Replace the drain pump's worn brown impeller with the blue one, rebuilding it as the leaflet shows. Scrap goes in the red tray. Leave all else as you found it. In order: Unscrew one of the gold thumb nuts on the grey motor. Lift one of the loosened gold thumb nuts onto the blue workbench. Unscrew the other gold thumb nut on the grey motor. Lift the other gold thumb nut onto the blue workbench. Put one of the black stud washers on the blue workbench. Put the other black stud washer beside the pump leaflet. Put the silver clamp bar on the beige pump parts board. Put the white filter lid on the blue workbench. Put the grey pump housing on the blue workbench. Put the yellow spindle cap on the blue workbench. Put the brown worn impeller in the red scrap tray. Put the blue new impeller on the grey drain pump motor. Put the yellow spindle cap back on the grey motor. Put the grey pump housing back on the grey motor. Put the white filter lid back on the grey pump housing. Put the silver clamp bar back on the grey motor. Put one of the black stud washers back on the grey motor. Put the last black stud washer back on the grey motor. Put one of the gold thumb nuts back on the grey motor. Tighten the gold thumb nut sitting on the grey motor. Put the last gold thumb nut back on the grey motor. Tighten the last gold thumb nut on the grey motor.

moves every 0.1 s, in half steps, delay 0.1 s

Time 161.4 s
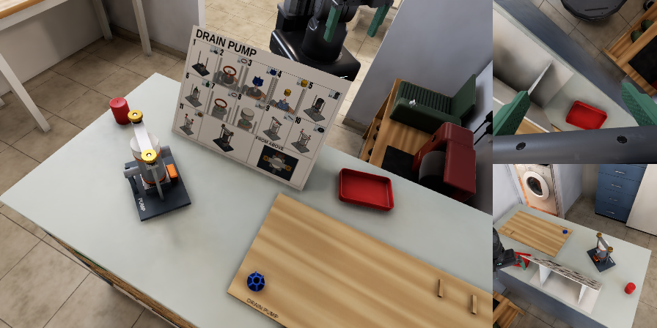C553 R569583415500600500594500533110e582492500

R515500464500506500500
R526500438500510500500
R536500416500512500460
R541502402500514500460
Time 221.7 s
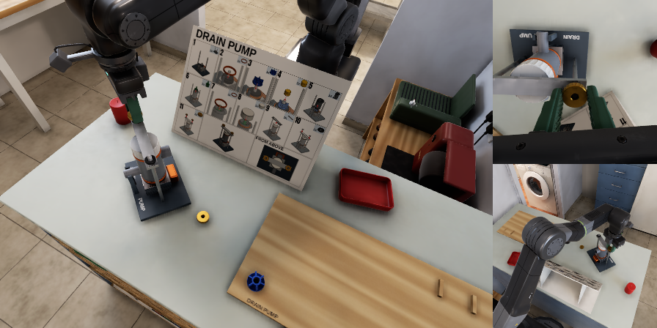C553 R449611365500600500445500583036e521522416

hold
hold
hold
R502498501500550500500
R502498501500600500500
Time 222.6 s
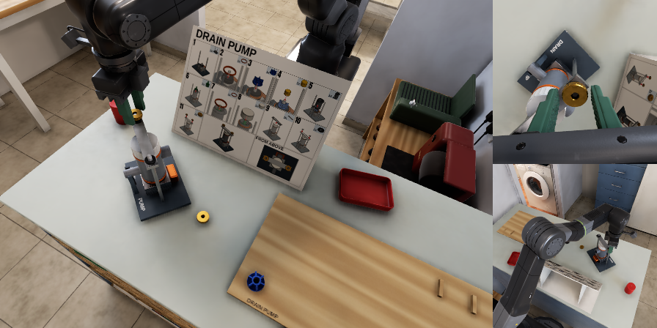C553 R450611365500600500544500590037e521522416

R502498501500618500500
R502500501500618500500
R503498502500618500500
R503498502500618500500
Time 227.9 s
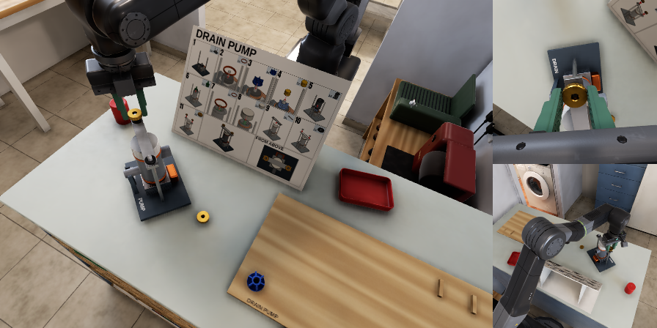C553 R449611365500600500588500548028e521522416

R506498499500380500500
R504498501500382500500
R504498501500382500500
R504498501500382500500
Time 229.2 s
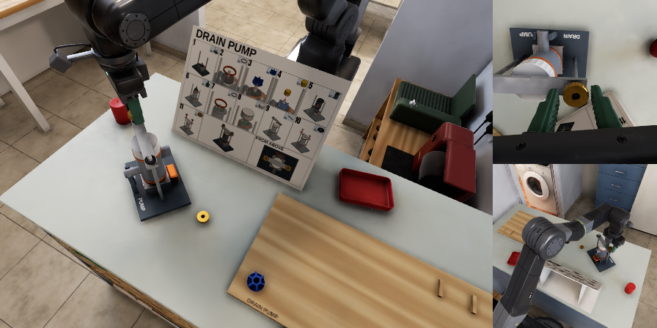C553 R450611365500600501445500584037e521522416

R502498501499550502500
R502498501499600502500
R503498502500616500500
R504498501500618500500
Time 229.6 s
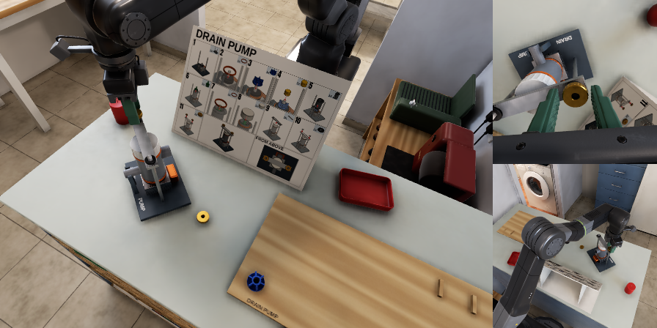C553 R450611365500600500501500600037e521522416

R503498499500618500500
R502498501500618500500
R503498502500618500500
R503498502500618500500
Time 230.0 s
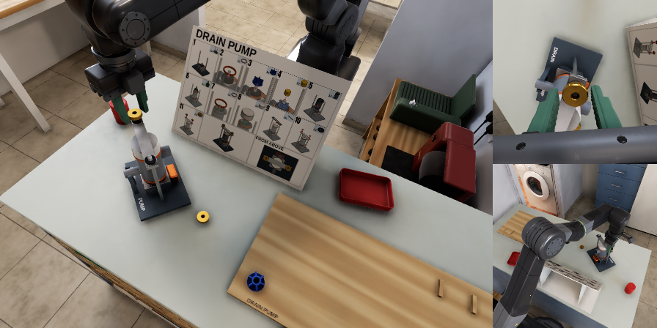C553 R450611365500600500579500561037e521522416

R502498501500618500500
R502498501500618500500
R502498501500618500500
R504498501500618500500
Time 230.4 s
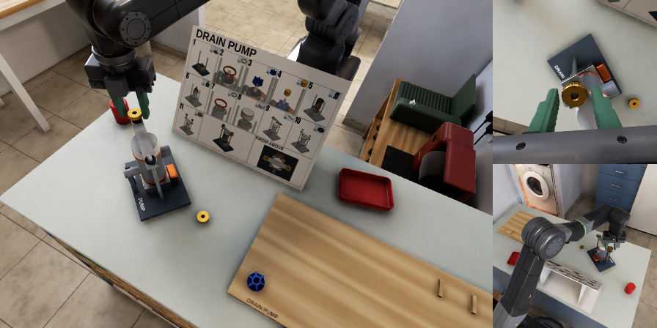C553 R450611365500600500597500477037e521522416

R503498499500618500500
R502498501500618500500
R502498501500618500500
R503498502500618500500
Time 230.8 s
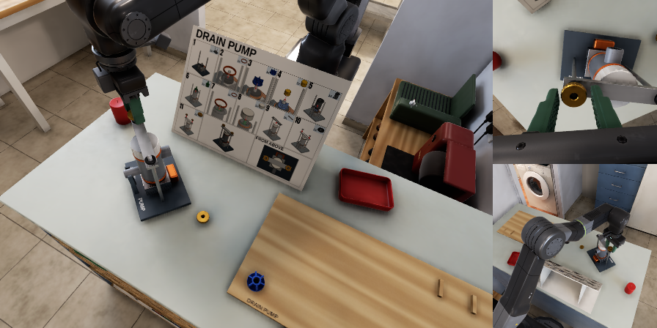C553 R450611365500600500552500415037e521522416

R503498502500618500500
R502498501500618500500
R502498501500618500500
R502500501500618500500
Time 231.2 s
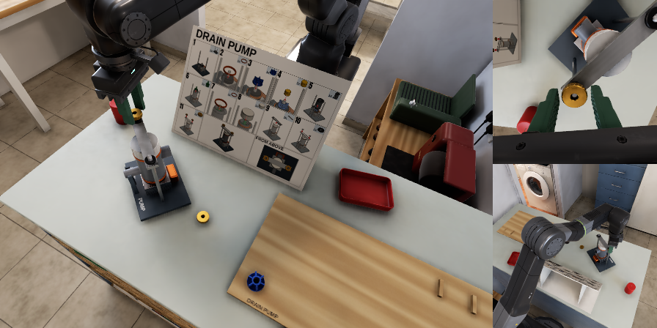C553 R450611365500600500466500406037e521522416

R503498502500618500500
R503498502500616500500
R503498502499616502500
R503498499499618502500
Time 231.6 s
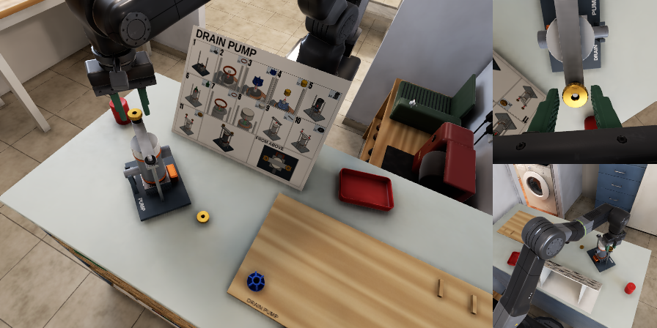C553 R450611365500600500402500478037e521522416

R503498499500618500500
R502498501500610500484
R502498501500568500500
R503498502500524500500
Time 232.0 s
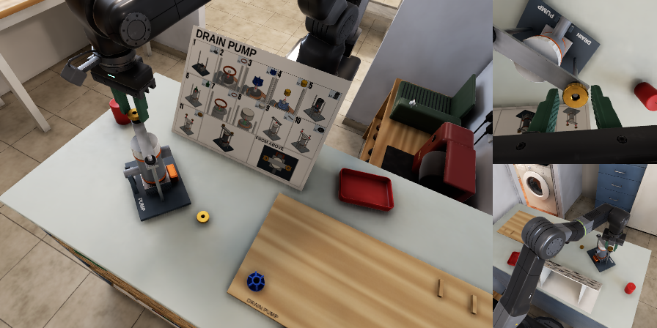C553 R449611365500600500413500550029e521522416

hold
hold
R504498501500500500492
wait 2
R504498501500450500500
R504498501500400500500
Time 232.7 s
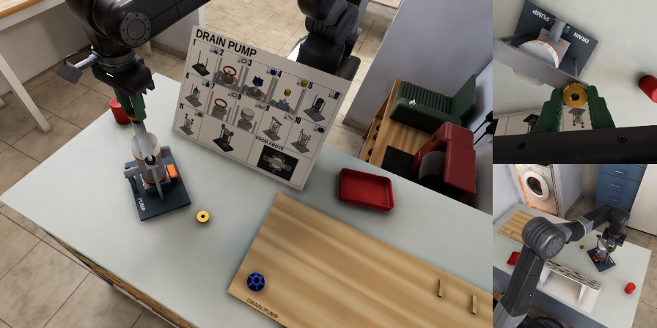C553 R449611365500600500412500547028e521522416

R504498501500384500500
R504498501500384500500
R503498499500384500500
R503498499500382500500
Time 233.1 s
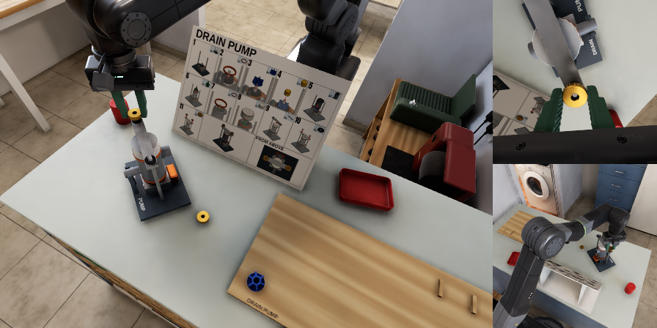C553 R450611365500600500407500463028e521522416

R503498499500382500500
R503498499500384500500
R503498499500384500500
R503498499500382500500
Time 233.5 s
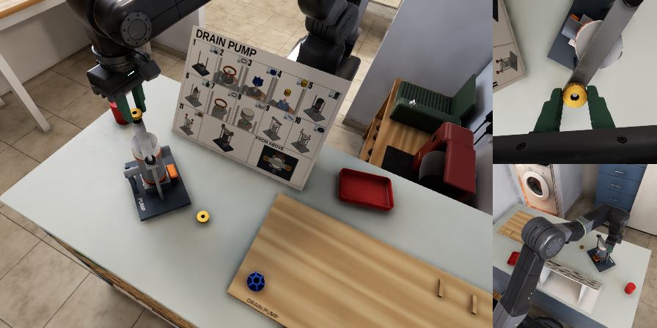C553 R450611365500600500470500405028e521522416

R503498499500382500500
R503498499500384500500
R503498499500384500500
R503498499500382500500
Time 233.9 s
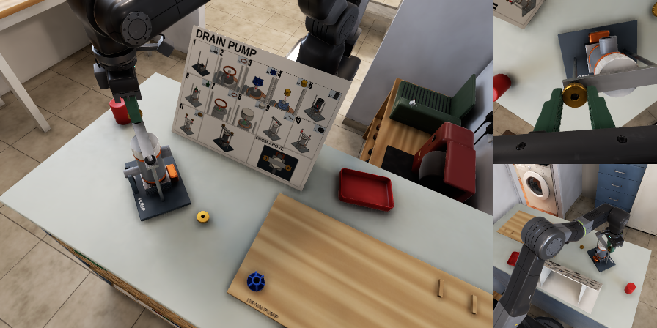C553 R450611365500600500555500417028e521522416

R503498499500382500500
R503498499500384500500
R503498499500384500500
R503498499500382500500
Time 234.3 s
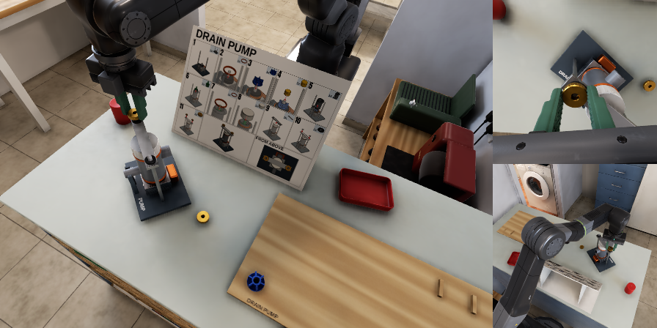C553 R449611366500600500598500479028e521522416

R504498498498382499500
R504498498498384499500
R504498498500384500500
R503498499500382500500
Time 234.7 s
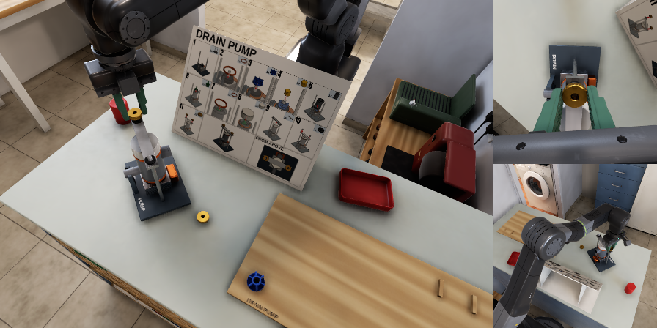C553 R449611365500600500578500563028e521522416

R504498501500382500500
R504498501500384500500
R504498501500384500500
R504496501498392499500
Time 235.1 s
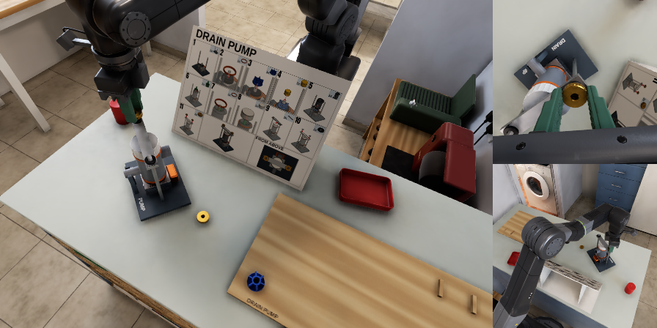C553 R449611365500600501489499599028e521522416

R504492501498432499500
R504488501500476500500
R504490501
hold
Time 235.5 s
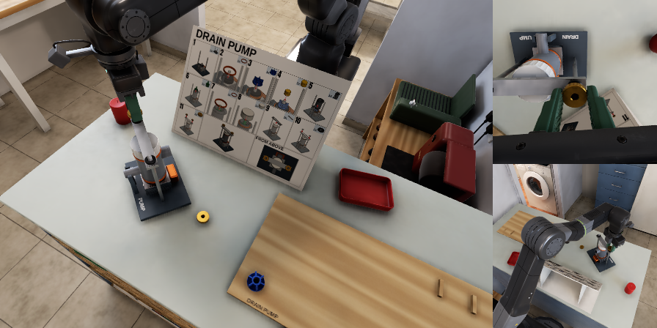C553 R450610365500600500450500586028e522522416

hold
R503476499
R501460503500502500500
R488472511500510500500
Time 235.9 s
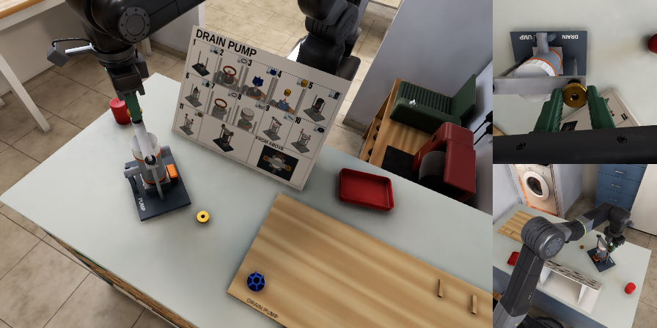C553 R450608365500600500450500586028e522521417

R471500521500520500500
R460532526500528500500
R457554531500532500500
R457568531500534500500
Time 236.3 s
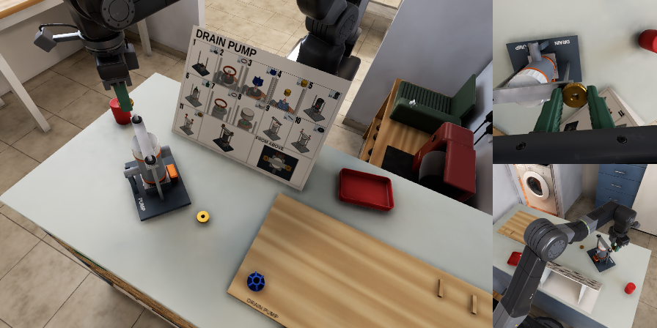C553 R443609370500600500465500594028e516525417

R458570529499534502500
R462572527499534502500
R465574527500534500500
R467576523502534501500
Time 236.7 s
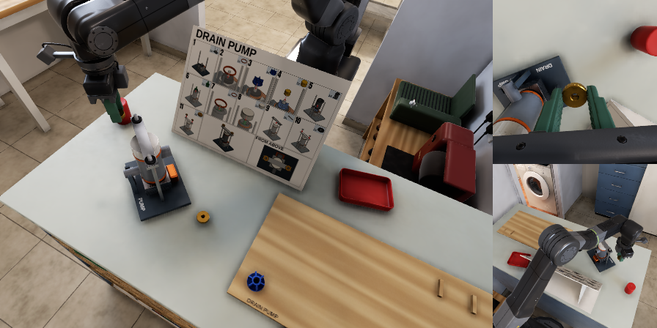C553 R434623375501600500487500599028e510530417

R470576523501534503500
R475576519499534502500
R479576517500532500500
R485566511500528500500
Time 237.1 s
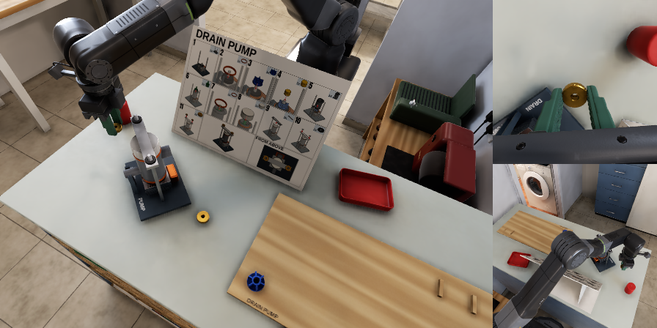C553 R426643380501600500516500599028e500543415

R493554507499522502500
R501544503499512502500
R503538502
R502526501
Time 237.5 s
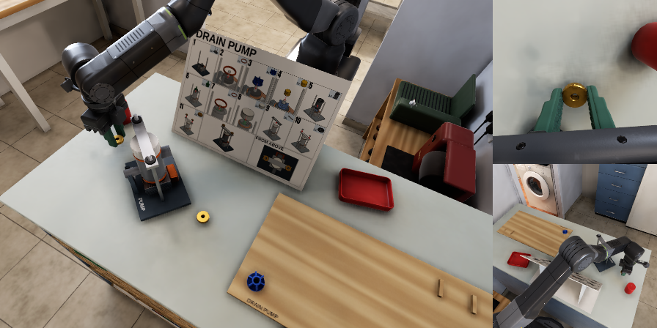C553 R424654382501600500529500596028e497547415

R502512501500500500515
R503502499500500500514
hold
hold
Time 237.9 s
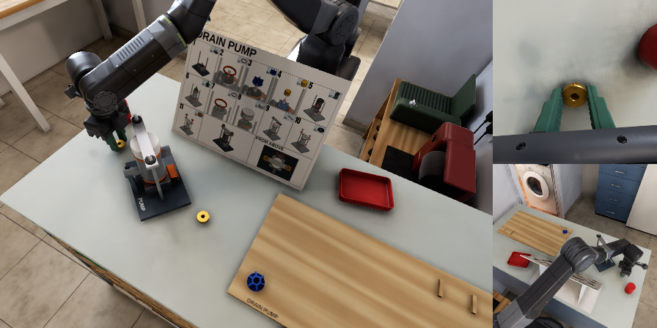C553 R424658382501600500529500596028e496549414

hold
hold
hold
hold
R502478501
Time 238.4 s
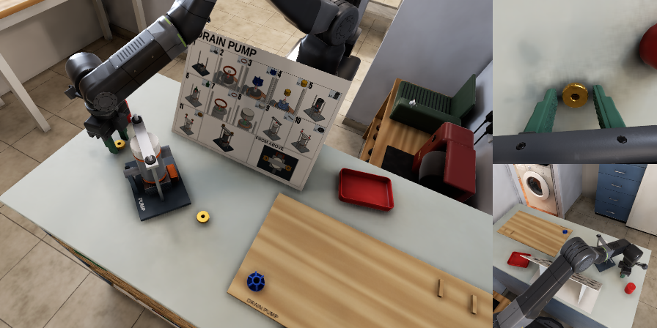C553 R424658381501600500529500596042e496550414

R502456501
R504436501500508500500
R507424497500518500500
R512412489500522500500
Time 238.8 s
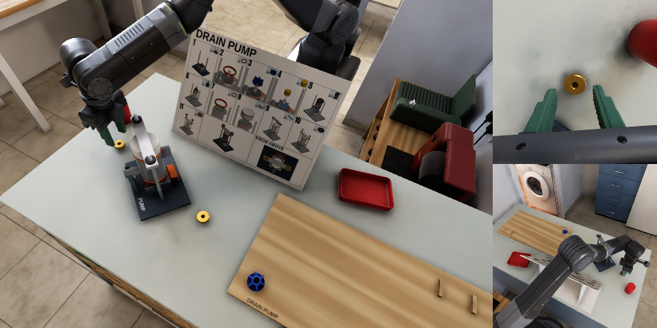C553 R425646381501600500535500594042e499543416

R520404482502526501492
R528402473502528501500
R534404465500526500500
R539412457500526500500
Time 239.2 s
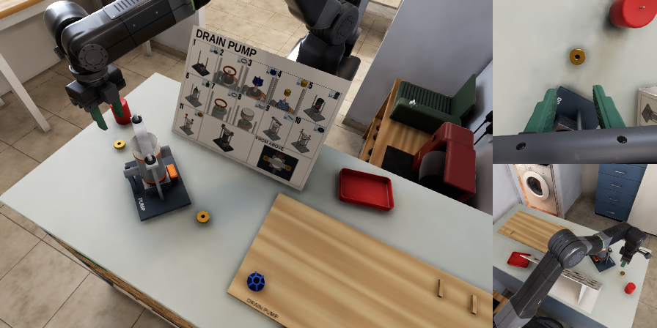C553 R429627376500600500551500586042e505536416

R546420451500526500500
R553428444500526500500
R558434440498528499500
R561444435498528499500
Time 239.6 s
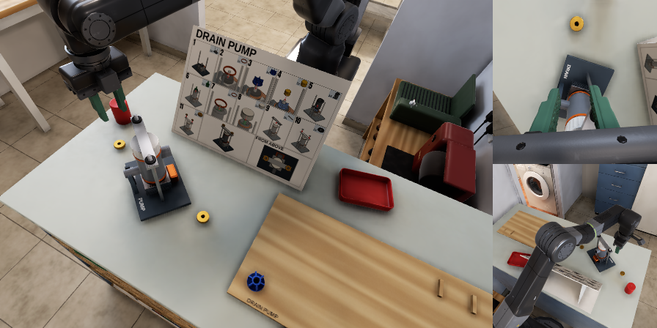C553 R441609363500600500570500572034e516528414

R564452432500526500500
R567466427500526500500
R570480427500526500500
R564502432500524500500
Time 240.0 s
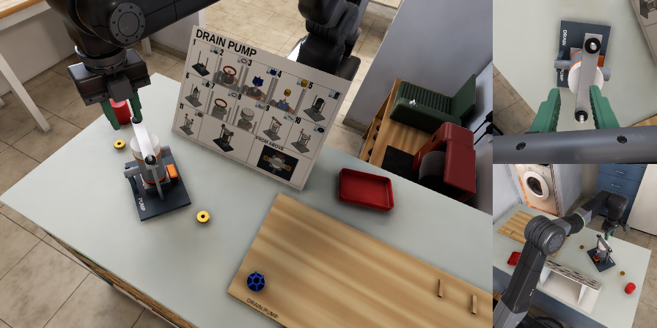C553 R455601347500600500583500556034e524527408

R557522442501522498500
R535530463498518499500
R516530484498512499500
R507516497
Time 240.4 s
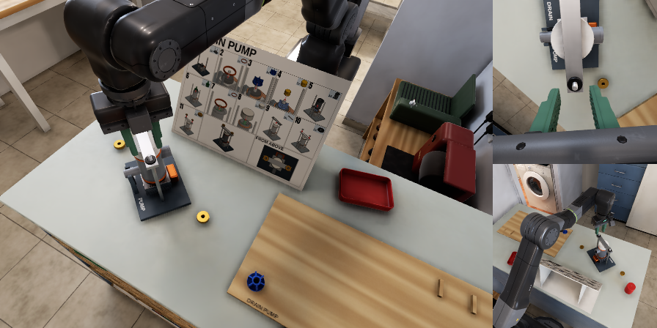C553 R462606338500600500589500545034e527529403

hold
hold
R501498503
hold
hold
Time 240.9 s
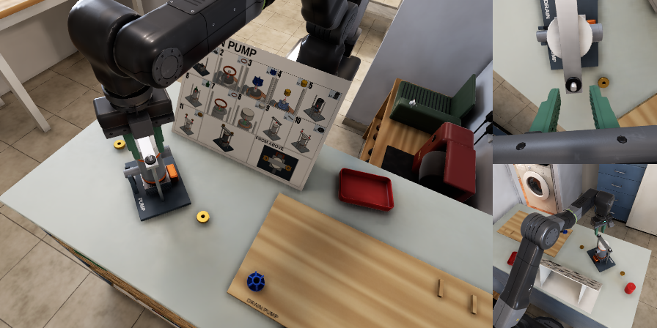C553 R463608338501600500590499544034e527529403

hold
R501500503
hold
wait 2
R502512501
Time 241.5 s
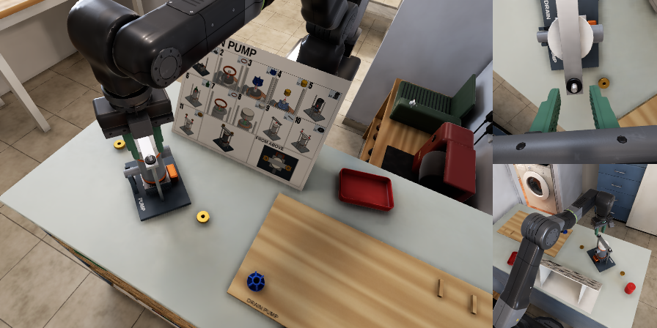C553 R463608338501600500590499544034e527529403

R501524503501502503500
R499526502
R502518501500500500500
R502512501
